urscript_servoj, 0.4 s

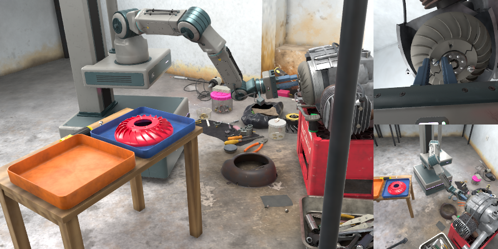R joints 32 81 32 95 -35 -78 84, 754 -28 430, 98 12 18, 13 31 -94, 21. Torso joints 106. Base. Camera 746 -1589 952, -25 87 -42, 97 25 -6
servoj([0.5570, 1.4093, 0.5521, 1.6620, -0.6048, -1.3583, 1.4731])
rq_move(206)
set_torso([0.106])
set_base([0.000, 0.000, 0.0000])

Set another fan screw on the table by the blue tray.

servoj([0.6752, 1.5012, 0.7059, 1.6471, -0.7249, -1.2594, 2.0317])
set_torso([0.108])
set_base([0.000, 0.000, -0.0005])
